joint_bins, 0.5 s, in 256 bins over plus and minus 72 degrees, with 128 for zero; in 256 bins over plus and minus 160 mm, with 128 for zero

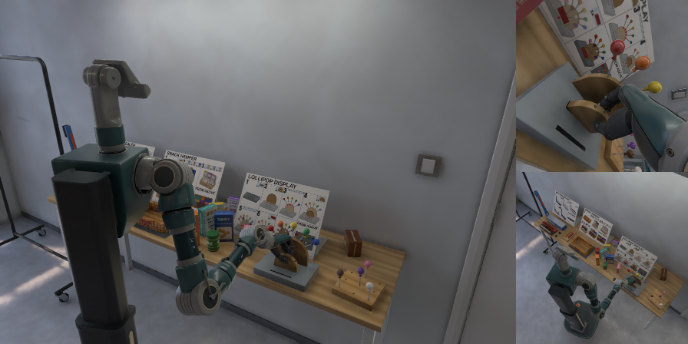R joints -24 16 26 114 -6 -49 4, 363 -478 78, 5 -51 -86, 94 -26 21, 12, tips 15 32 124, 23 58 126, 6 59 125, -10 43 56, -22 42 51. Torso joints 793. Base. Camera -787 -573 884, 92 17 -36, 18 -98 1

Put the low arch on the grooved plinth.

127 123 123 123 105 141 142 0 128 128 128 128 128 128 128 128 128 128 128 128 128 128 128 128 128 128 128
